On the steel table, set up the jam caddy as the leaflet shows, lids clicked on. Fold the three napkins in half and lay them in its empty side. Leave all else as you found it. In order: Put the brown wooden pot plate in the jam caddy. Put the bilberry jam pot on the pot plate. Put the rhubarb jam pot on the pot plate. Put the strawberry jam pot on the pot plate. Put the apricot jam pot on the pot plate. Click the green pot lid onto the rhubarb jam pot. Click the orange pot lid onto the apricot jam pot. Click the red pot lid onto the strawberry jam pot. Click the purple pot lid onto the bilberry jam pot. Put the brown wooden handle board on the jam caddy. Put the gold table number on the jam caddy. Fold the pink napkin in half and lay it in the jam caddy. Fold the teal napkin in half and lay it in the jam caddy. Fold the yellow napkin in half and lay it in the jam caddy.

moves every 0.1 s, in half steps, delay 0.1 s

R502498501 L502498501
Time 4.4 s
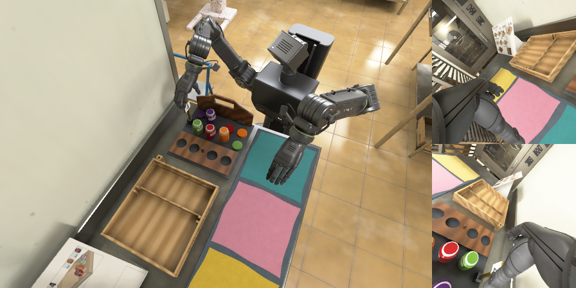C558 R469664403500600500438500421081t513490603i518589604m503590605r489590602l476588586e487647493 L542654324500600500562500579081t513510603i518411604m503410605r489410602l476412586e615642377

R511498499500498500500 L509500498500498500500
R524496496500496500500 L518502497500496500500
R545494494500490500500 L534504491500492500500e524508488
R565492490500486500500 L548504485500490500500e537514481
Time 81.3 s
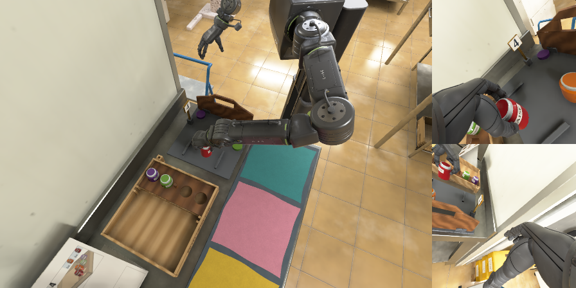C558 R490658466500600500410500457081t513490603i518589604m503590605r489590602l476588586e509556525 L482685357500600500590500457038t513491604i520441605m506440605r492465548l482466544e569611333

L492496406499458502500
L491496408500458500500t502480497r500499499l500499499
L491496408498460499500
L491496408498460499500
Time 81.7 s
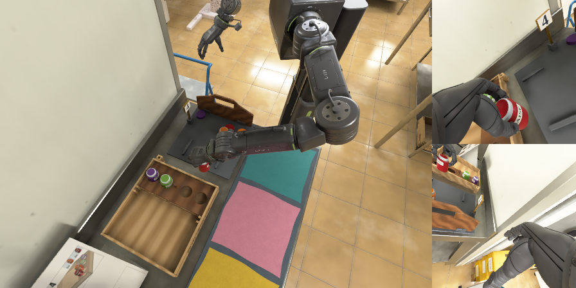C558 R490658466500600500410500457081t513490603i518589604m503590605r489590602l476588586e509556525 L480685341500600501598500480038t513491604i520441605m506440605r492465547l482465543e570610333

L491496408498458499500
L492496406498458499500
L491496410498458501500
L493504423498466501500
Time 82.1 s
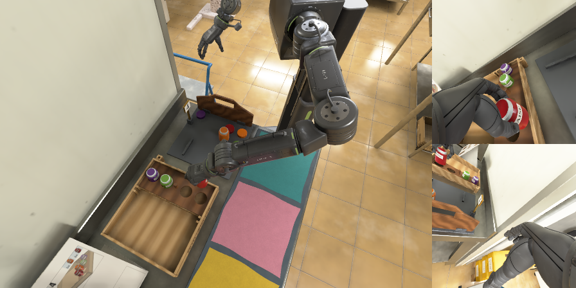C558 R490658466500600500410500457081t513490603i518589604m503590605r489590602l476588586e509556525 L478685324500600500600500505038t513491604i520441605m506440605r492464547l481465543e569611333

L496512443499474502500
L497520466500484500500
L499524487
L502518499
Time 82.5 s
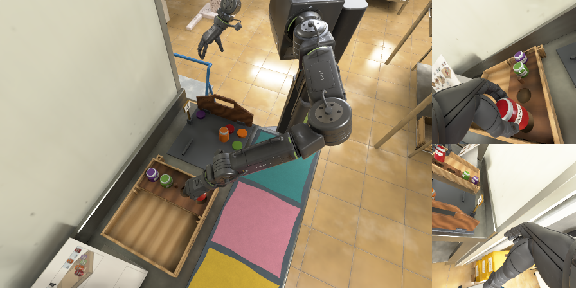C558 R490658466500600500410500457081t513490603i518589604m503590605r489590602l476588586e509556525 L477688316500600501599500517038t513491604i520441605m506440605r492464547l481465543e566612333

L501506502498500501500
hold
hold
L503498503
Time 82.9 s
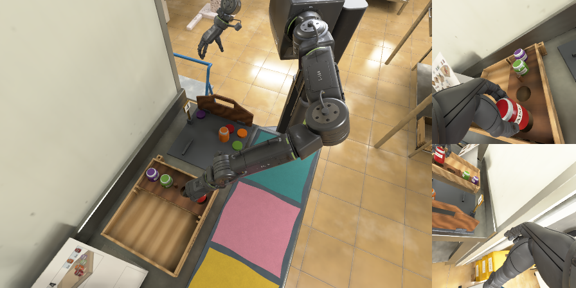C558 R490658466500600500410500457081t513490603i518589604m503590605r489590602l476588586e509556525 L477689316500600500599500517038t513491604i520441605m506440605r492464547l481465543e565612333

hold
hold
L501498502501500498500
L501500502503500497500
L504502501505500497500
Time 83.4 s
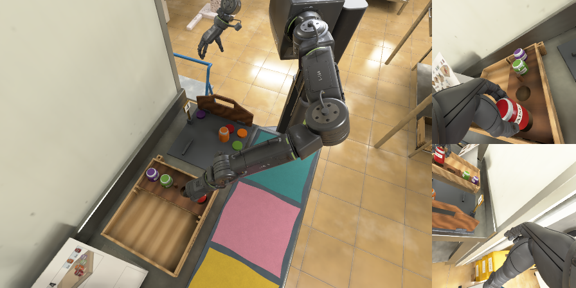C558 R490658466500600500410500457081t513490603i518589604m503590605r489590602l476588586e509556525 L477689316501600500599499517038t513491604i520441605m506440605r492464547l481465543e565612333

L504506501505500497500
L504508501505500497500
L503510503
L504514501502500499500
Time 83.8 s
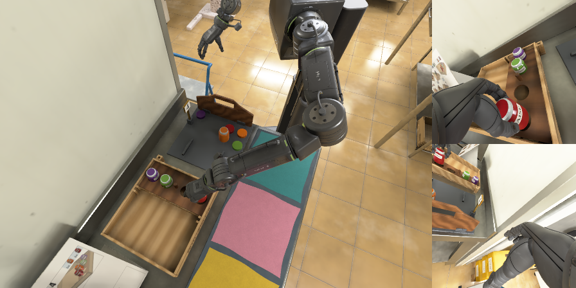C558 R490658466500600500410500457081t513490603i518589604m503590605r489590602l476588586e509556525 L477691316502600503599497516038t513491604i520441605m506440605r492464547l481465543e564612334

L503518503
L501522502
L501522502
L501522502
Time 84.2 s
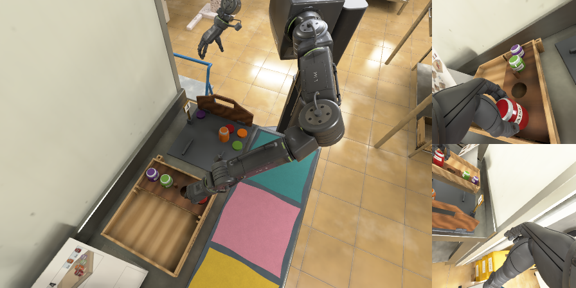C558 R490658466500600500410500457081t513490603i518589604m503590605r489590602l476588586e509556525 L477695316503600504599497516038t513491604i520441605m506440605r492464547l481465543e562614334

L503522503
L503518503
L503514503
L501508502
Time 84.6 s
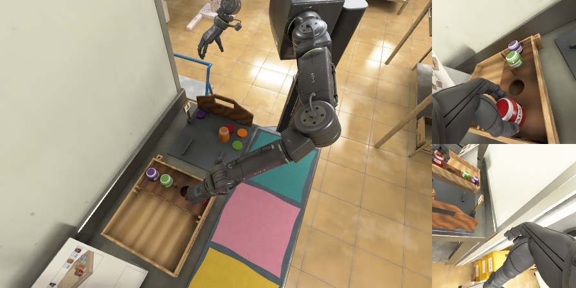C558 R490658466500600500410500457081t513490603i518589604m503590605r489590602l476588586e509556525 L477699316503600504599497516038t513491604i520441605m506440605r492464547l481465543e560615334

L501504502
hold
Lt503480497i498511497m499509498r500499500
hold
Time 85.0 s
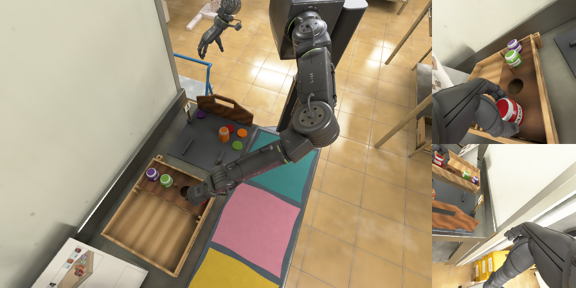C558 R490658466500600500410500457081t513490603i518589604m503590605r489590602l476588586e509556525 L477700316502600504599497516038t513491604i520441605m506440605r492464547l481465543e560615334

hold
Lt501490499i499505499m500504499
Lt499500500i501500500m501500500r500501500
Lt499501500i501499500m501499500
